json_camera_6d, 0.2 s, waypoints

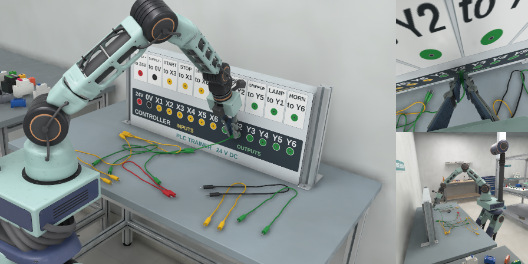R 121 -1 1639, 23 64 73, 81 28 -51, 11. Base. Camera 796, 6 -91 -41
{"arm": {"position": [0.121, -0.001, 1.639], "rotation": [0.534, -0.711, 0.458, 0.813, 0.282, -0.510], "gripper": 0.011}, "base": [0.000, 0.000, 0.000]}

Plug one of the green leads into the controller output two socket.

{"arm": {"position": [0.128, -0.005, 1.649], "rotation": [0.529, -0.720, 0.449, 0.814, 0.282, -0.507], "gripper": 0.000}, "base": [0.000, 0.000, 0.000]}
